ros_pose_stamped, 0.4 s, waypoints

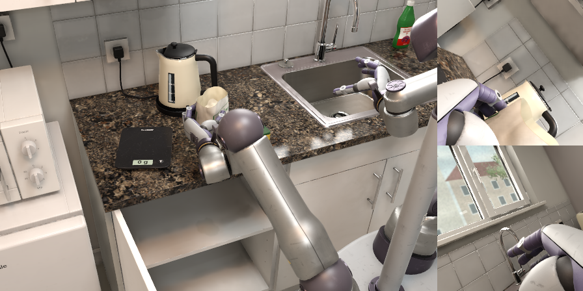R 354 -249 1185, 95 2 -32, 14 -92 37, 106, tips 16 -12 136, 28 115 137, 6 116 138, -18 116 134. L 633 41 1050, 43 -90 4, -90 -43 0, 67, tips 17 -11 137, 26 -94 138, 6 -95 138, -16 -95 134. Camera -339 818 1826, 62 -52 -59, -64 -77 1
right_pose: {position: {x: 0.3537, y: -0.2485, z: 1.1854}, orientation: {x: 0.794, y: 0.168, z: 0.573, w: 0.112}}
right_gripper: {position: 0.1056}
right_thumb: {thumb_x: 0.0164, thumb_y: -0.0122, thumb_z: 0.1357}
right_index: {index_x: 0.0284, index_y: 0.1147, index_z: 0.1373}
right_middle: {middle_x: 0.0055, middle_y: 0.1158, middle_z: 0.1379}
right_ring: {ring_x: -0.0176, ring_y: 0.1158, ring_z: 0.1339}
left_pose: {position: {x: 0.6325, y: 0.0407, z: 1.0498}, orientation: {x: 0.584, y: -0.370, z: 0.610, w: 0.386}}
left_gripper: {position: 0.0672}
left_thumb: {thumb_x: 0.0166, thumb_y: -0.0109, thumb_z: 0.1368}
left_index: {index_x: 0.0264, index_y: -0.0944, index_z: 0.1380}
left_middle: {middle_x: 0.0055, middle_y: -0.0949, middle_z: 0.1375}
left_ring: {ring_x: -0.0157, ring_y: -0.0949, ring_z: 0.1340}

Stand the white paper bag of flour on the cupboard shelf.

right_pose: {position: {x: 0.3538, y: -0.2486, z: 1.1855}, orientation: {x: 0.794, y: 0.168, z: 0.574, w: 0.111}}
left_pose: {position: {x: 0.6443, y: 0.0200, z: 1.0644}, orientation: {x: 0.632, y: -0.399, z: 0.563, w: 0.353}}
left_gripper: {position: 0.0526}
left_thumb: {thumb_x: 0.0186, thumb_y: -0.0462, thumb_z: 0.1299}
left_index: {index_x: 0.0255, index_y: -0.0756, index_z: 0.1362}
left_middle: {middle_x: 0.0055, middle_y: -0.0842, middle_z: 0.1358}
left_ring: {ring_x: -0.0157, ring_y: -0.0915, ring_z: 0.1341}
